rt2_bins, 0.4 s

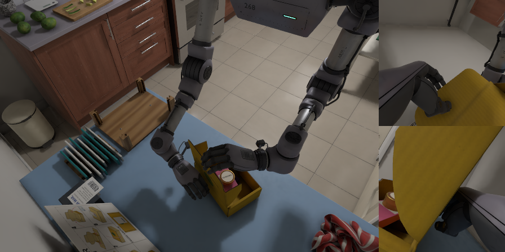R 446 9 64, 7 63 -77, 30 73 62, 13, tips 15 33 125, 22 60 125, 5 60 126, -12 61 121, -31 62 110. L 443 32 277, 59 -62 -52, -28 44 -85, 37, tips 15 -20 124, 23 -72 125, 5 -72 125, -13 -72 122, -33 -72 110. Base. Camera 781 255 963, -48 -41 -78, -59 80 -6

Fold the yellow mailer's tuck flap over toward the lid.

0 128 128 128 128 128 128 220 128 128 128 128 128 128 128 128 128 128 128 128 128 128 128 128 128 127 128 128 124 187 128 117 126 128 132 127 128 129 127 128 132 128 129 132 128 128 128 128
